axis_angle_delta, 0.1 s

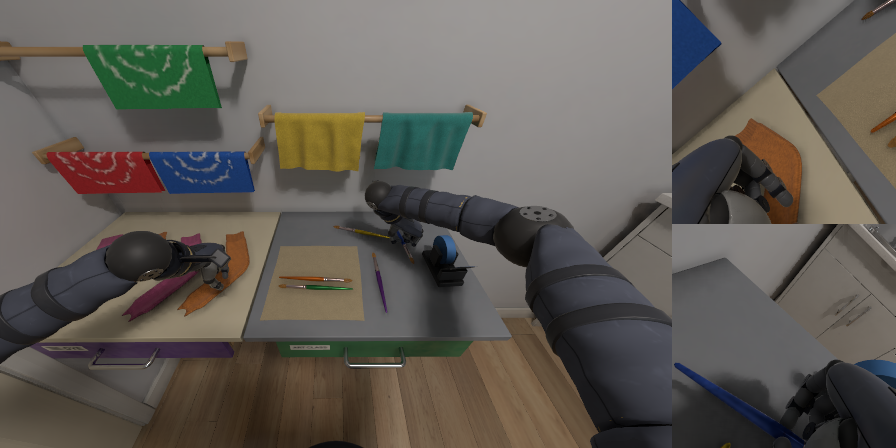R 650 -213 817, 0 0 -100, 9 -100 0, 1, tips 18 34 106, 19 57 108, 6 45 65, -10 42 58, -22 41 52. L 467 271 878, 0 0 -100, -100 0 0, 7, tips 15 -31 124, 15 -63 126, 6 -43 74, -10 -40 66, -21 -39 59. Base. Head 0 39. Camera 136 0 1316, 78 0 -63, 0 -100 0

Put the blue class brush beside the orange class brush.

right position: 0.0 0.0 0.5; gripper: 0.0; thumb: 0.1 0.3 -0.1; index: 0.1 -0.3 -0.2; middle: 0.0 0.0 0.0; ring: -0.1 0.1 -0.1; little: 0.1 -0.1 0.1
left gripper: 0.7; thumb: 0.0 0.1 0.0; index: 0.0 0.0 0.0; middle: 0.0 0.0 0.0; ring: 0.0 0.0 0.0; little: 0.0 0.0 0.0
base: 0.0 0.0 0.0
